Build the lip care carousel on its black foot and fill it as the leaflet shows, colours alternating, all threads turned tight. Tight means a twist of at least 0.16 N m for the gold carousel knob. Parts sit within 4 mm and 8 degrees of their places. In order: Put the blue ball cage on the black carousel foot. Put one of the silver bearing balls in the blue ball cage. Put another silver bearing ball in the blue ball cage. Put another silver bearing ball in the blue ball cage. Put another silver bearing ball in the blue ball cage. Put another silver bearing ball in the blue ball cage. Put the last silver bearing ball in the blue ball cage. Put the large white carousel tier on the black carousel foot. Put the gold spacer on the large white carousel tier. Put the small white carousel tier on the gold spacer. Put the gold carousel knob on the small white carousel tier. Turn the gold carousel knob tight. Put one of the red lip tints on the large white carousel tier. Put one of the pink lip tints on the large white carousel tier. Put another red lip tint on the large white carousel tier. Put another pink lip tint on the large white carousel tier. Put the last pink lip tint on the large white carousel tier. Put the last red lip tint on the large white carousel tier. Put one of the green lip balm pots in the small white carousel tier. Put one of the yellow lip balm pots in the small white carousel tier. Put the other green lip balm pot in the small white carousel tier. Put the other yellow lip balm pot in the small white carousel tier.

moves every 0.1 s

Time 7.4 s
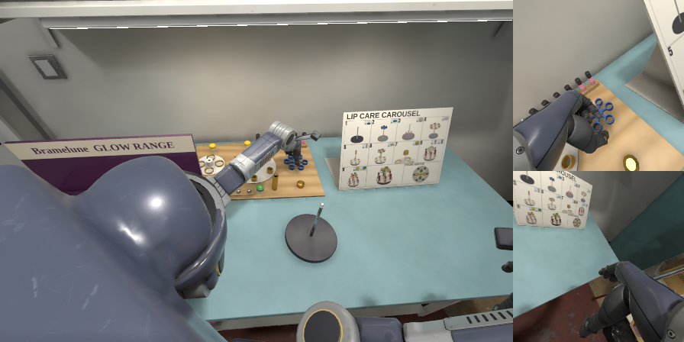C546 R602603277500600499578500563096t515488623i521606624m504606625r487607622l472604602e525600258 L539653414528596493482499402017t515475624i516431625m506457574r490460566l479461559e465611332 E551546

L501520539501488495500e522485514
L501514529501491496500i499498500
L500509519501494497500t500501500
L501504510501496498500
hold
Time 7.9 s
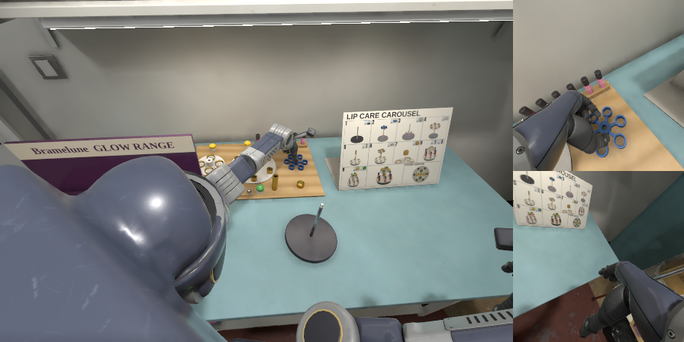C546 R601603277500600499578500563096t515488623i521606624m504606625r487607622l472604602e525600258 L540660427534594497494499400021t515479624i515428625m506457575r490460566l479461559e474605337 E551546

L501498500
hold
hold
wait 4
L499498497
hold
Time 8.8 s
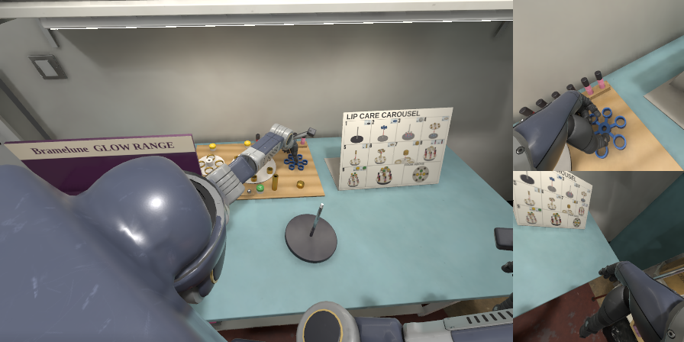C546 R601603277500600499578501563096t515488623i521606624m504606625r487607622l472604602e525600258 L540659427534594498494500400021t515479624i515428625m506457575r490460566l479461559e474605337 E551546

L500498497
hold
hold
L500505499
L501512499
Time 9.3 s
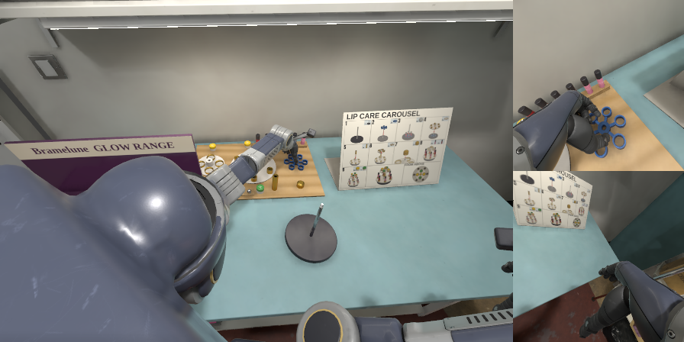C546 R602603277500600499578500563096t515488623i521606624m504606625r487607622l472604602e525600258 L540660427534594498494500400021t515479624i515428625m506457575r490460566l479461559e474606337 E551546

L501515498
L500513498
L500507498
hold
hold
hold
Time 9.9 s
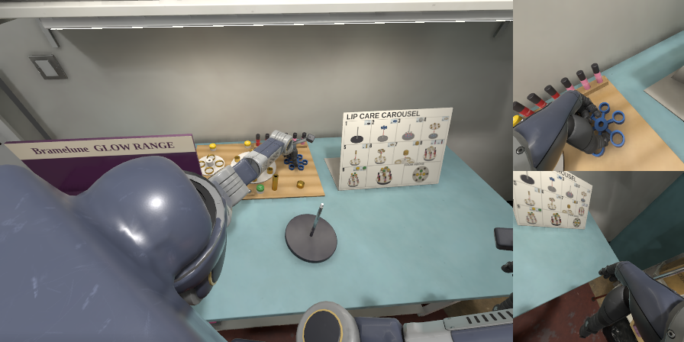C546 R602603277500600499578500563096t515488623i521606624m504606625r487607622l472604602e525600258 L540666427534594498494500400021t515478624i515428625m506457575r490460566l479461559e477606337 E551546

Lt500496500i500503500
Lt500495500i500504500
Li500504500
Lt500494500i500504500
Lt500495500i500504500
Lt500494500i500504500
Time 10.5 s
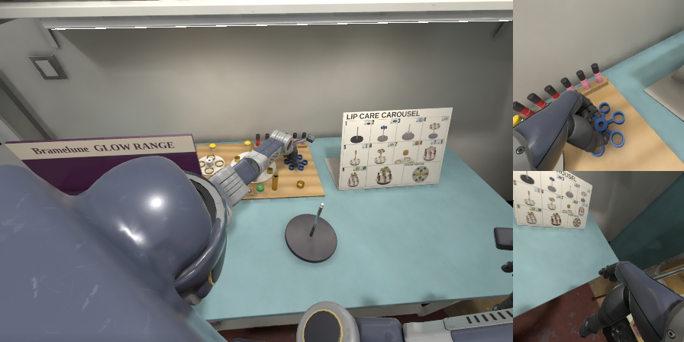C546 R602603277500600499578500563096t515488623i521606624m504606625r487607622l472604602e525601258 L540666427534594498494500400017t515476625i515433625m506457575r490460566l479461559e477606337 E551546

Lt500493499i500505500
Lt500492499i500505500
Lt500494499i500500499
Lt500492498i500505498m500500499r500500499
Lt501487497i502509497m500500497r500500497l500499498
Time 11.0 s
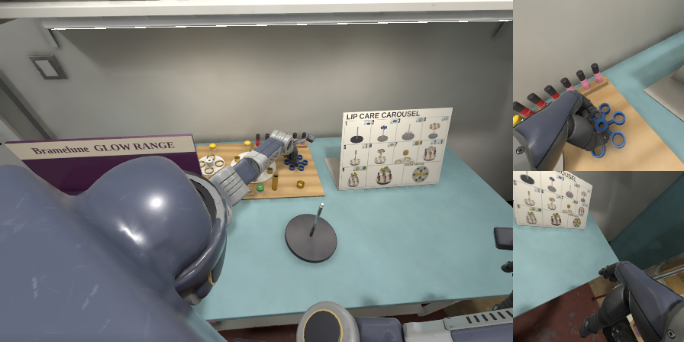C546 R602603277500600499578500563096t515488623i521606624m504606625r487607622l472604602e525601258 L540666427534594498494500400015t515475625i515435625m506457575r490460566l479461559e477606337 E551546

Lt501483496i502513497l501500497
L499499499t501484496m500500497r500500497l501499497
L499494499m500500497r500500497l501499498
L500486498501501500500m500500497r500500497l501499498
L500475490501506500500i502513496m500500497r500500497l500500498
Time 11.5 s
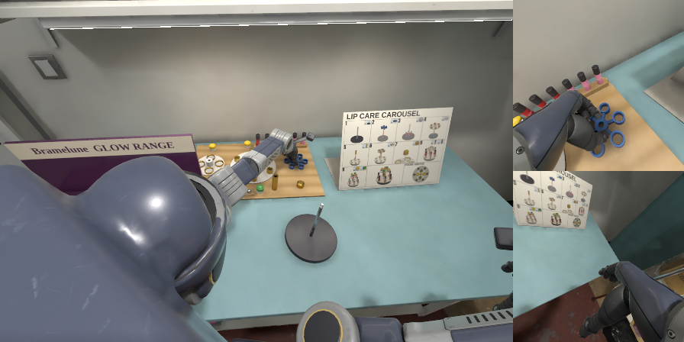C546 R601603277500600499578501563096t515488623i521606624m504606625r487607622l472604602e525600258 L540663426534594498494500400012t515473625i515435625m506456570r490460561l479460555e475606336 E551546

L500467480500511500500
L500463469500515499500m500500497r500499497l500500498e475506494
L500463459500518499500e473507492
L500465452500519500500m500500497r500499498l500499498e476509489
L501468448500519500500e480509489
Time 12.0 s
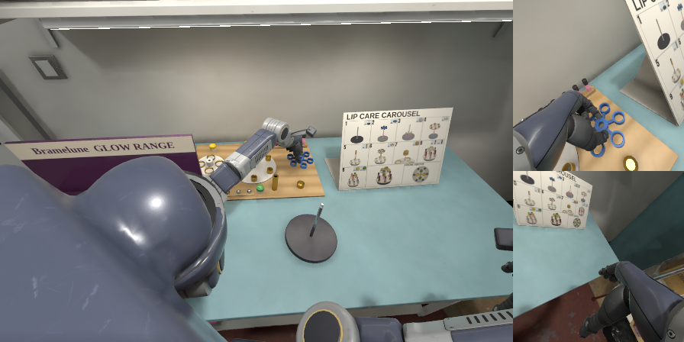C546 R602603277500600499578501563096t515488623i521606624m504606625r487607622l472604602e525601258 L540645409532594490467501406012t515473625i516435625m507456566r490459558l479460553e462611332 E551546

L501470447499519500500m500500497r500499498
L501470446499519500500
L501471445499519500500m500499498l500499499
L501471445499519500500r499499499
L501471445499519500500e491498498
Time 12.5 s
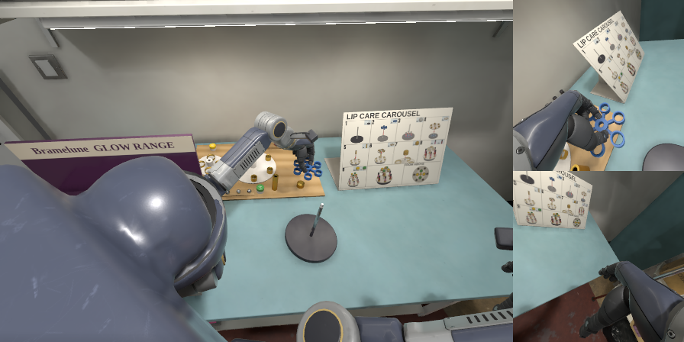C546 R602603277500600499578501563096t515488623i521606624m504606625r487607622l472604602e525600258 L540629379527594479437501423012t515473625i516435625m507455563r490458556l478458551e454615326 E551546

L501471445499519500500e492496501
L501473445499519501500e495496502
L502475444499520501500e498497503
L503481447500520500500e500498503
L503489452500519500500
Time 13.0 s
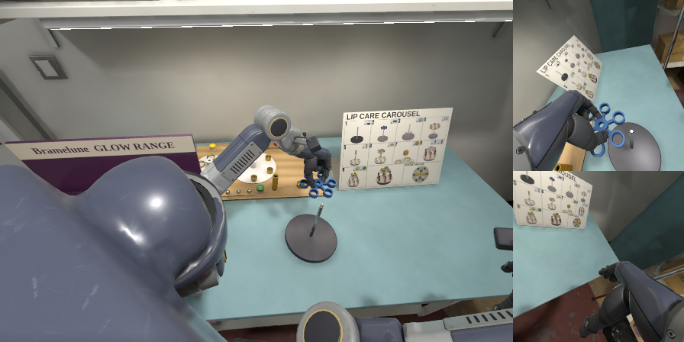C546 R602603277500600499578501563096t515488623i521606624m504606625r487607622l472604602e525601258 L541616350517594472414501450013t515473625i516435625m507455562r490457556l478458551e452614326 E551546

L502498463499516500500
L503504475499512500500
L502505486499507500500
L501503493
L500501497500501500500
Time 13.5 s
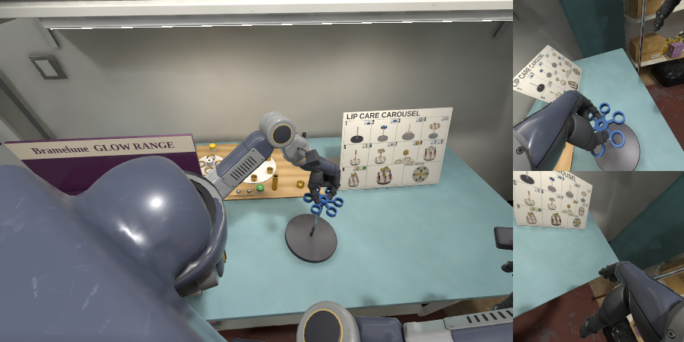C546 R602603277500600499578501563096t515488623i521606624m504606625r487607622l472604602e525600258 L542617338512594468406500466013t515473625i516435625m507455562r490457556l478458551e453616324 E551546

hold
hold
hold
hold
L500504498
L500509497
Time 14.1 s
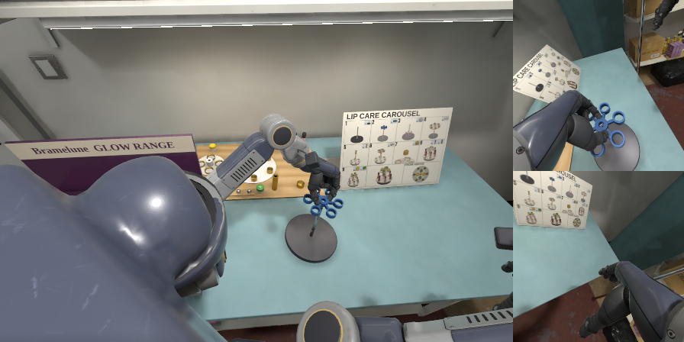C546 R602603277500600499578501563096t515488623i521606624m504606625r487607622l472604602e525600258 L542619338511594468406500467013t515473625i516435625m507455562r490457556l478458551e453616324 E551546

L500511497501500499500
L500511498
L500514499
L500519499
L500528499e498510483
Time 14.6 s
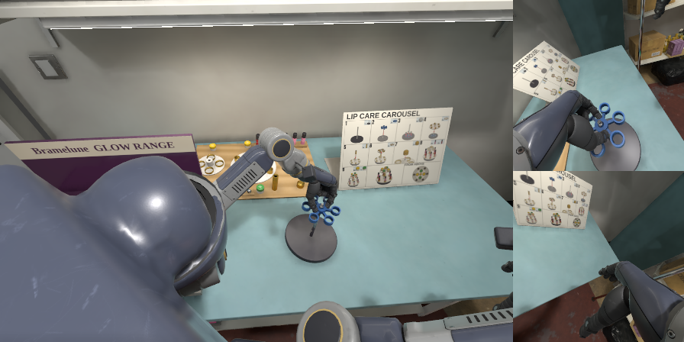C546 R602603277500600499578501563096t515488623i521606624m504606625r487607622l472604602e525600258 L542628338512594469406501467013t515473625i516435625m507455562r490457556l478458551e452621318 E551546

L499536499e498512478
L499539498
L500539498
L500539498
L500539499
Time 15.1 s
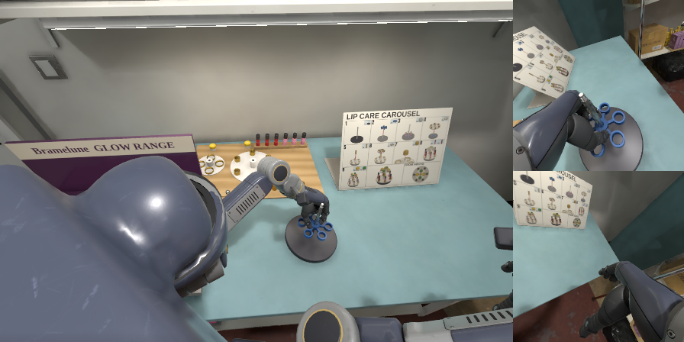C546 R602603277500600499578501563096t515488623i521606624m504606625r487607622l472604602e525600258 L542650338512594469406501467013t515473625i516435625m507455562r490457556l478458551e453628304 E551546

L500536499e503507484
L499532499
L499523499
L500514498
Lt502487497r500499500
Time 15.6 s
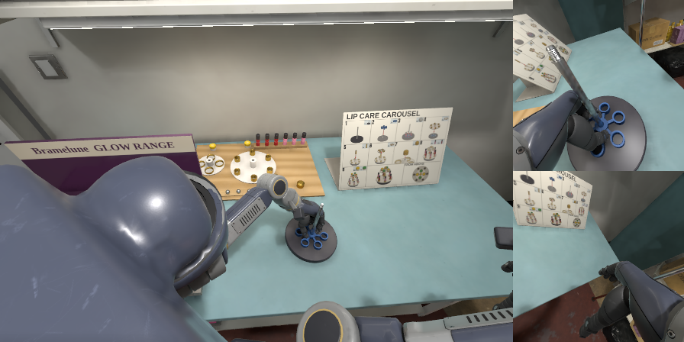C546 R602603277500600499578501563096t515488623i521606624m504606625r487607622l472604602e525600258 L542663338512594469406501467013t515473625i516435625m507455562r490457556l478458551e454631296 E551546

L500501498
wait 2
Lt501493498i501507498
Lt499500500i500501500
Lt500502500i500499500
L500499499t500503500i500498500
L499493499t500505500i500496500
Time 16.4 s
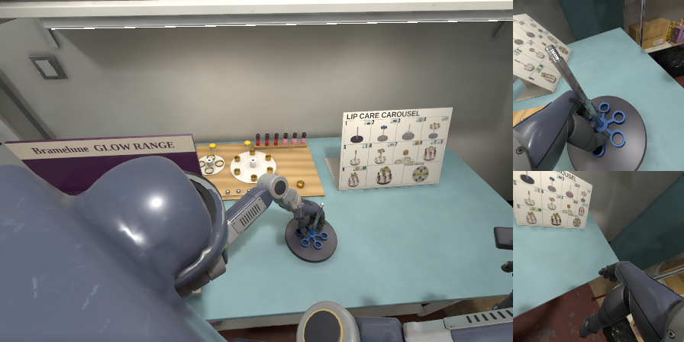C546 R602603277500600499578501563096t515488623i521606624m504606625r487607622l472604602e525600258 L542664338512594469406501467015t515474625i515433626m507455562r490457556l478458551e454631297 E551546

L499486501500499500500t500507500i500493500m500501503r500501502l500501501
L499480508501495501500t500505500m500501507r500502505l500500503
L499476517503491502500t500502500m500502507r500501504l500501503
L504472525504487502500i500499500m500501507r500503504l501502506
L510469528504486502500m500500505r500502504
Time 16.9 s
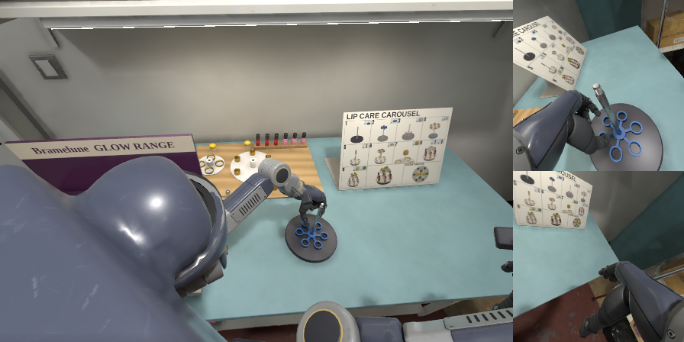C546 R602603277500600499578500563096t515488623i521606624m504606625r487607622l472604602e525600258 L543651348514596475412500453023t515480624i515426626m507457571r490460561l478460556e454629304 E551546

L512474523503488502500l500500503
L510482515503492501500m500499502l500500502e503489522
L505491506502496500500r500500502
hold
hold
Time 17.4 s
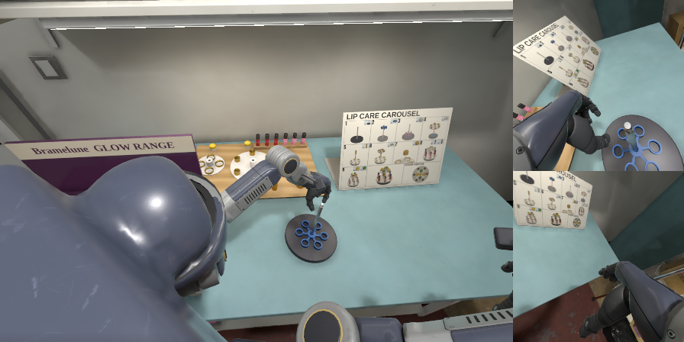C546 R602603277500600499578500563096t515488623i521606624m504606625r487607622l472604602e525601258 L546645354515597479417501444024t515480624i515426626m507456574r490461565l478461559e455624313 E551546

L500499499500500500500r500499501l501500501
L500500499
hold
B502497506
B505493516
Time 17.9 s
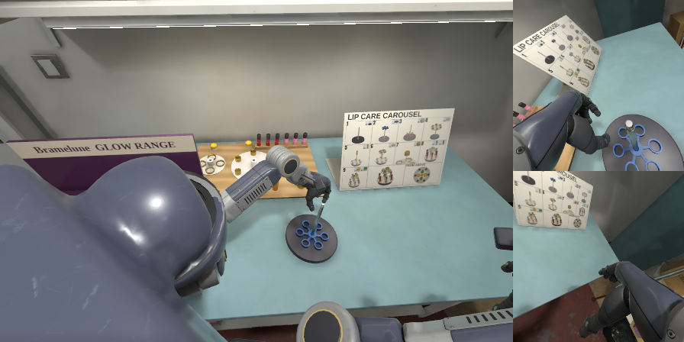C546 R602603277500600499578500563096t515488623i521606624m504606625r487607622l472604602e526601258 L547645354515597479417501444024t515480624i515426626m507456574r490460566l479461560e456625313 E551546

B508488527
B511484537
L501499498 B514479547
B517476556
B519473564
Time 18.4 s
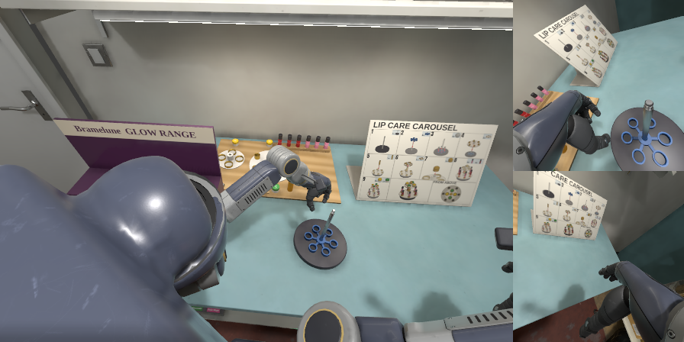C546 R602603277500600500578500563096t515488623i521606624m504606625r487607622l472604602e526600258 L547645354515597479417500444024t515480624i515426626m507456574r490460566l479461560e455624313 E551546

B521471569
B523469573
B524468576
B524467577
B524467576
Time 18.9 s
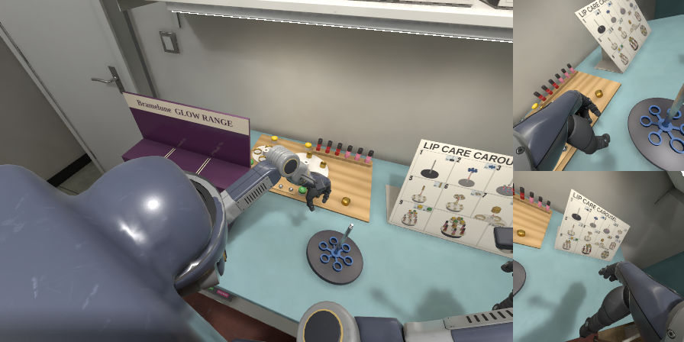C546 R602603277500600499578501563096t515488623i521606624m504606625r487607622l472604602e524600258 L546645354515597479417500444024t515480624i515426626m507456574r490460566l479461560e455625315 E551546

B524468574
B522471570
B520473564
B517476557
B515479549
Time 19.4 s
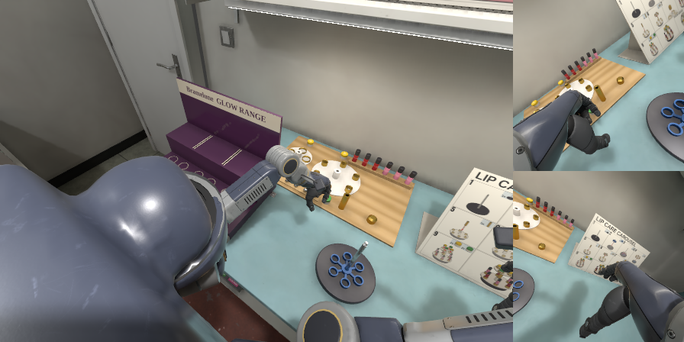C546 R601603277500600499578501563096t515488623i521606624m504606625r487607622l472604602e524600258 L546645354515597479417500444024t515480624i515426626m507456574r490460566l479461560e455625314 E551546

B512483539
B508487529
B505492518
B502497507
hold
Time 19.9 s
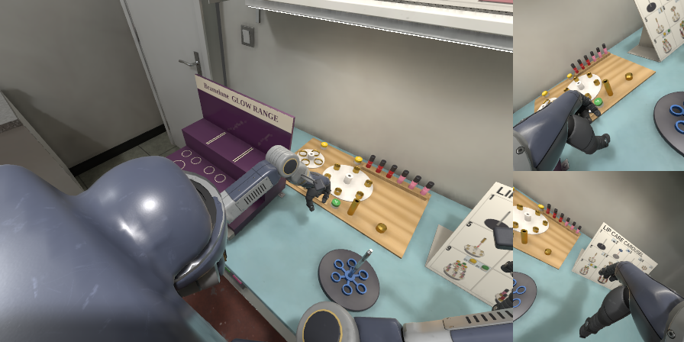C546 R601603277500600499578501563096t515488623i521606624m504606625r487607622l472604602e525601258 L546645354515597479417500444024t515480624i515426626m507456574r490460566l479461560e454625313 E551546

hold
Lt500501500i500499500 B500500500
Lt499508501i499491501
Lt499519501i499479501
Lt500527500i500473499
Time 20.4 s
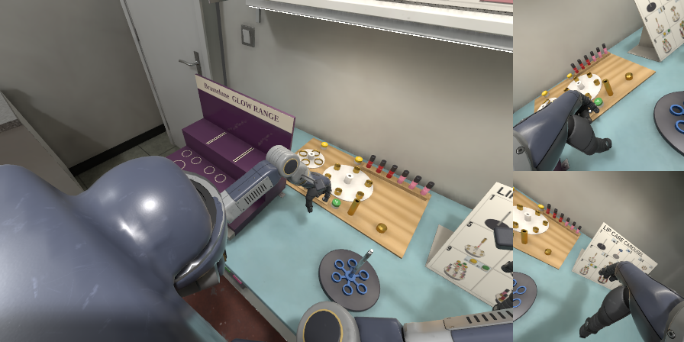C546 R602603277500600499578501563096t515488623i521606624m504606625r487607622l472604602e525601258 L546645354515597479417500444036t515488626i514416627m507456574r490460566l479461560e455625313 E551546

Lt501524498i501478497
Lt501515497
hold
hold
hold
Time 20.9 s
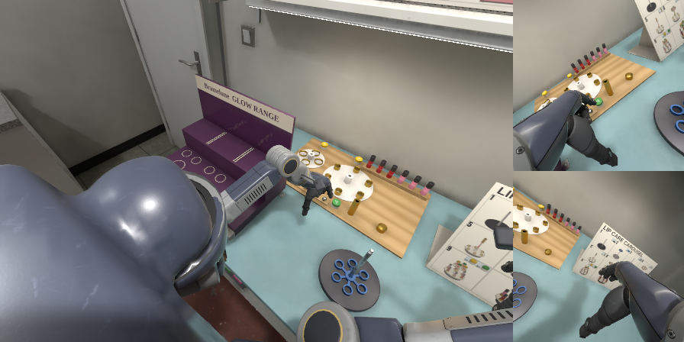C546 R602603277500600499578500563096t515488623i521606624m504606625r487607622l472604602e525600258 L546645354515597479417500444071t515512623i515395624m507456574r490460566l479461560e455625313 E551546

L503503503501498501500t500487501i500508501
L507508509503496502500t500484500i500511501
L513515518506494504500t500484497i500512501
L519521525508491506500t500488490i500513492
L522524530509489507500t500488484i500513486
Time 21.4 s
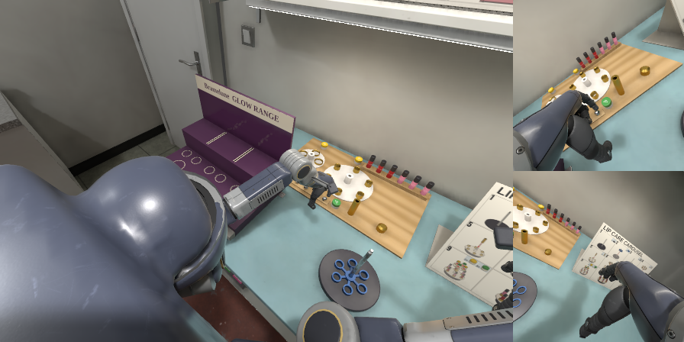C546 R602603277500600499578500563096t515488623i521606624m504606625r487607622l472604602e525601258 L553653364509599489424500435041t516491618i515414622m507456574r490460566l479461560e460623317 E551546

L523525531509489507500t500490486i500512483
L519521525507491506500t501488491i501510489
L514515518506493505500t501489497i501511496e519491514
L508508511504496503500t500497500i500500499
L503503504502498501500t500499499i501502499m500500499r500500499l500500499
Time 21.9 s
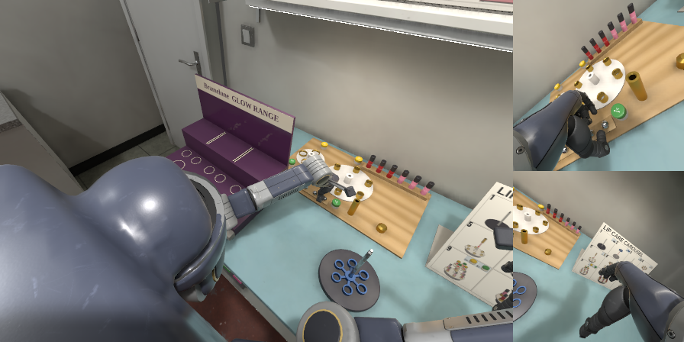C546 R601603277500600499578501563096t515488623i521606624m504606625r487607622l472604602e525601258 L560662375500600499433500426021t517477607i516426608m507456574r490460566l479461560e470619325 E551546

Lt500501500i501504500m500500501r500500501l500501500
L500500499t500499500i500505500
Lt500497500i500504500r500500501
Lm500500499r500500499l500500499
Li500501500m499500500r500500499l500499500
